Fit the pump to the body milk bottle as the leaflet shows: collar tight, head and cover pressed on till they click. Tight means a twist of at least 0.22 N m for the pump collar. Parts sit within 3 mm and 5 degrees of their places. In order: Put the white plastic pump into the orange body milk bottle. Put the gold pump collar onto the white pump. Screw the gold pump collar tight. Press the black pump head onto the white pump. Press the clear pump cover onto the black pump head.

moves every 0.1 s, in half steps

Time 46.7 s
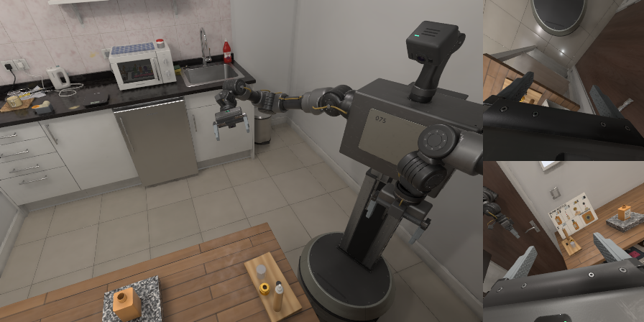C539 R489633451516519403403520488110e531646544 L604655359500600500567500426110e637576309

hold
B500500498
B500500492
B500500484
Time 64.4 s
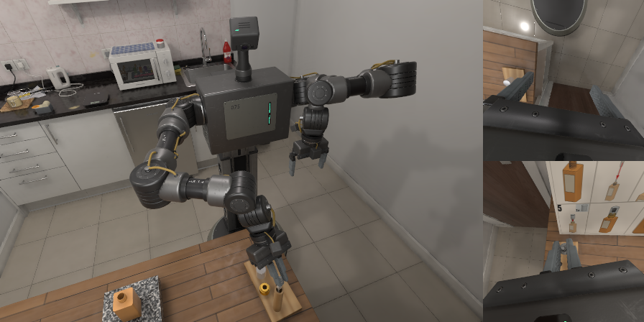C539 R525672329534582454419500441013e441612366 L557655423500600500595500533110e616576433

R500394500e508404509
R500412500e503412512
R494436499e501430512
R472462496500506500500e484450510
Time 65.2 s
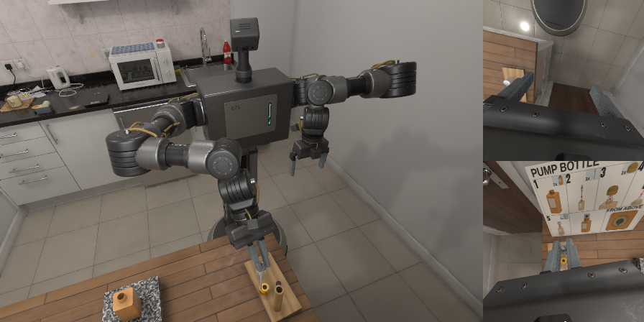C539 R508652327527582449412500453012e430589370 L557655423500600500595500533110e616576434

R362498487500532500500e413470525
R363498489500534500500e414480527
R362498487500532502500e419476532
R360500487502532502500e420480536
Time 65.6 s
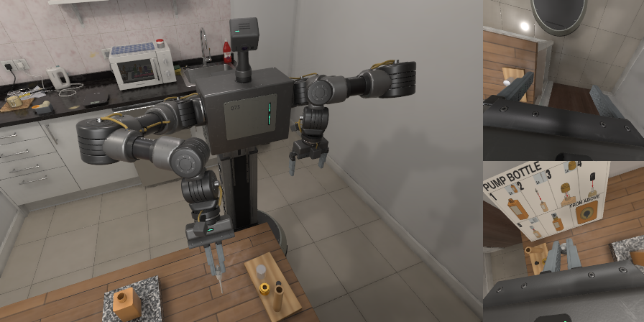C539 R480652324515582444403500474012e412584375 L557655423500600500595500533110e616576434

R362500487502532500500e424492535
R360500487500534500500e424498537
R358498487500534502500e429494540
R363498489500532502500e433498541
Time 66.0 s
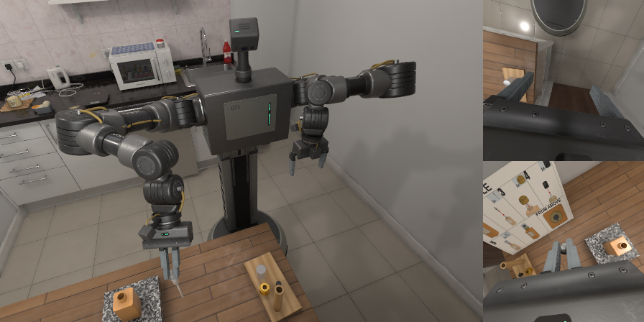C539 R452652322502582443400500497012e396582383 L557655423500600500595500533110e616576434

R369498489500532500500e437510538
R381500489498528500500e446516532
R398498491498524502500
R427500495500518502500
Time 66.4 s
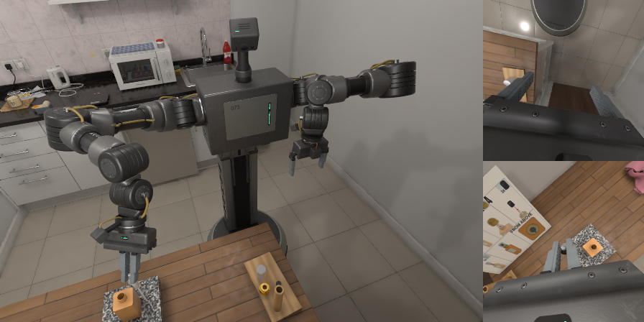C539 R427651319491582443401500516012e384585390 L556655423500600500595500533110e616576434

R450500496500512500500
R477498499500506500500
R494498499
hold
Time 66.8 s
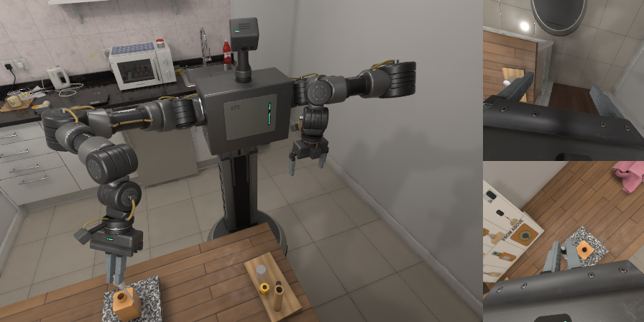C539 R421651319488582444402500522012e381586392 L557655423500600500595500533110e616576434

hold
hold
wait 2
R481500508
R463502516
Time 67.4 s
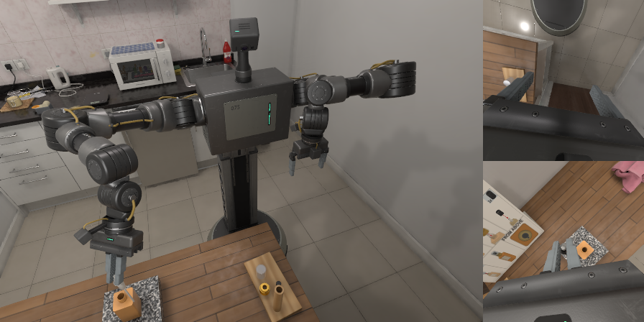C539 R420651319487582444402500522012e380587393 L557655423500600500595500533110e616576434

R448504523
R446506526
R455504520
R470506513
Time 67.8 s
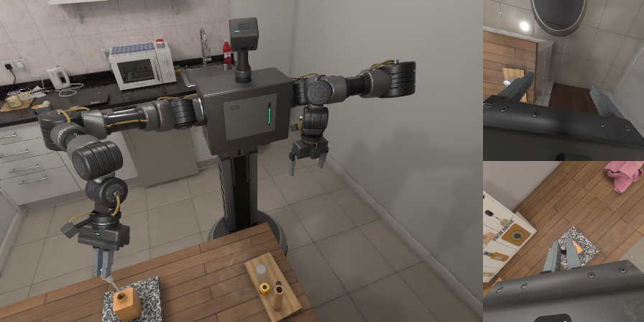C539 R409652324488582444402500522012e372591399 L556655423500600500595500533110e616576434

R487522505
R497542503
R500564500
R500578500e499524494
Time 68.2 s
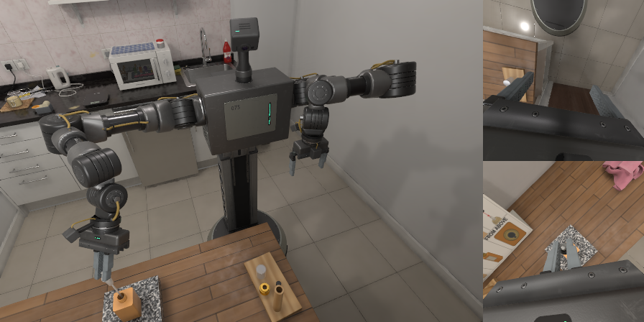C539 R408660324487582444402500522012e370595400 L557655423500600500594500533110e616576434

R498584500
R500580502
R500572502e497540495
R502560500
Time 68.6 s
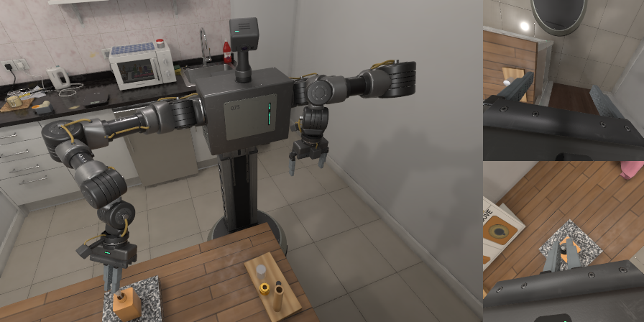C539 R408676324487582444402500522012e370601398 L557655423500600500595500533110e616576434

R500548500
R500536500
R500526502
R500516502
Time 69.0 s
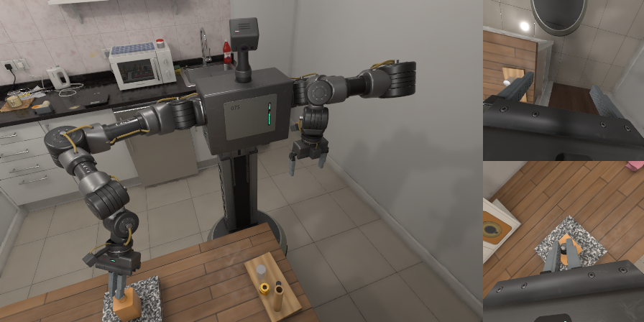C539 R408685324487582444402500522012e370605398 L557655423500600500595500533110e616576434

R500512502
R500508500
hold
hold
R500500500500500500514
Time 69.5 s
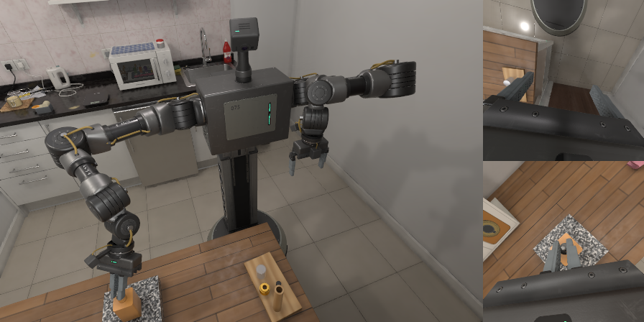C539 R408686324488582444402500522012e370606397 L557655423500600500595500533110e616576434

R500500500500500500506
hold
hold
hold
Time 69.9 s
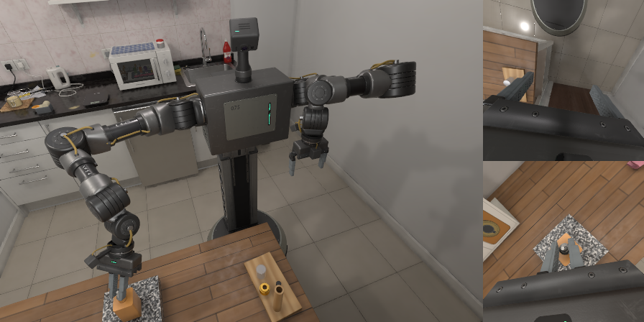C539 R408686324488582444402500522019e370606397 L557655423500600500595500533110e616576434

hold
R500496502500500500529
R500474500
R502446502
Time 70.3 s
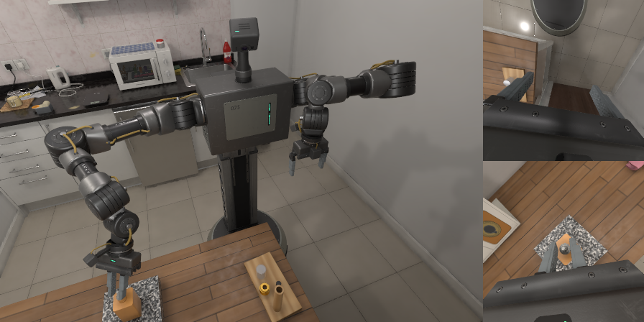C539 R408685325488582444402500522024e370606398 L557655423500600500595500533110e616576434

R519422504
R541422508504502499500
R572460511506502501500e550458457
R599506514508502500500e576466435
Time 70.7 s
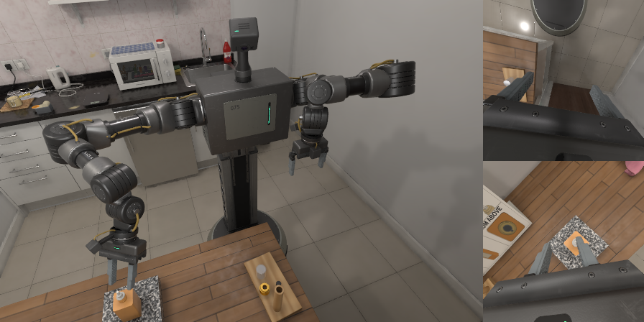C539 R418672327488583446403500522047e374599395 L556655423500600500595500533110e616576434

R612538517508502500500e589478428
R612544517508502498500e594490431
R610544519508502498500e599494436
R609542520508502498500
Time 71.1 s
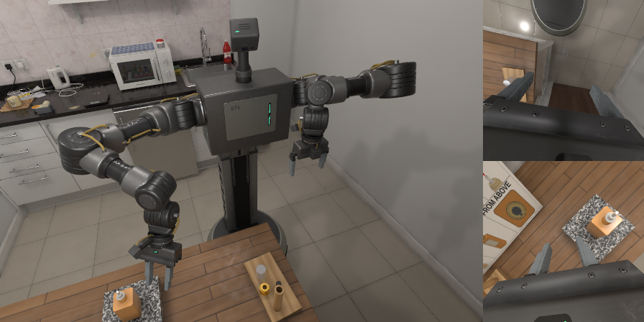C539 R440681330487586451403500524047e393596380 L557655423500600500595500533110e616576434

R610542519508502498500
R610542519507502496500
R610542519507502496500
R610542519508502498500
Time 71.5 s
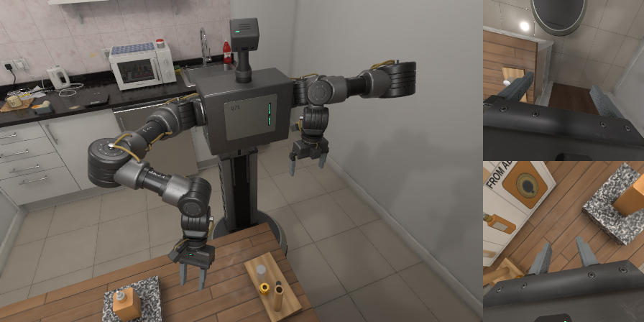C539 R463690334488589456403500526047e415599371 L557655423500600500595500533110e616576434

R610542519508502498500e611522474
R610542519507502496500e617510483
R609542520507500496500e617506491
R610542519508500498500e616518498
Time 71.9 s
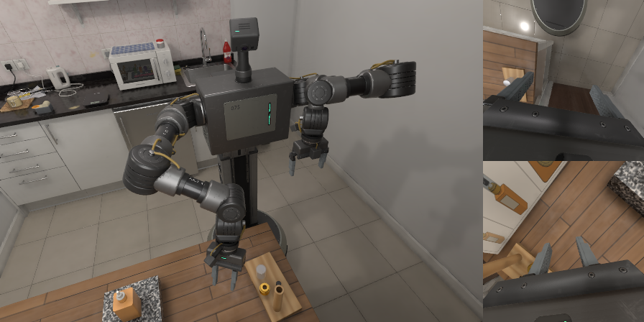C539 R485698338489591461404500527047e439602367 L557655423500600500595500533110e616576434

R609542520508502498500e603532502
R608540518507502496500e600540507
R599538515505502497500e593536513
R587534516505500497500
